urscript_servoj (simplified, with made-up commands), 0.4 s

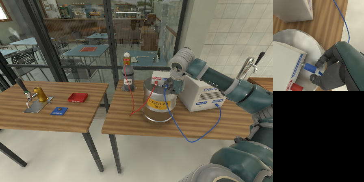R joints 98 106 -82 114 -108 95 -13, 376 -555 315, 74 -9 -67, -62 -47 -62, 9, tips 16 31 125, 15 64 126, 7 46 63, -10 43 55, -22 42 51. Torso joints 730. Base. Head -44 36. Camera 114 -68 667, 58 -56 -59, -70 -72 0
servoj([1.7161, 1.8513, -1.4382, 1.9983, -1.8912, 1.6564, -0.2309])
rq_move(231)
set_thumb([0.016, 0.031, 0.125])
set_index([0.015, 0.064, 0.126])
set_middle([0.007, 0.046, 0.063])
set_ring([-0.010, 0.043, 0.055])
set_little([-0.022, 0.042, 0.051])
set_torso([0.730])
set_base([0.000, 0.000, 0.0000])
set_head([-0.7696, 0.6228])

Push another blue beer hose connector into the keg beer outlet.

servoj([1.7107, 1.8581, -1.4287, 2.0235, -1.8838, 1.6676, -0.2150])
rq_move(226)
set_thumb([0.016, 0.028, 0.125])
set_index([0.016, 0.063, 0.126])
set_middle([0.007, 0.044, 0.070])
set_ring([-0.010, 0.041, 0.061])
set_little([-0.021, 0.039, 0.054])
set_base([0.000, 0.000, 0.0001])
